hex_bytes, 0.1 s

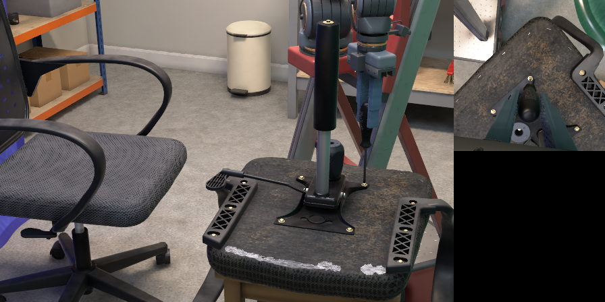R 309 644 1604, 0 100 -2, 38 -1 -93, 33. Camera 1443, -1 41 91, 100 2 0

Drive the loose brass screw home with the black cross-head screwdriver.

806800800803807AADD1C
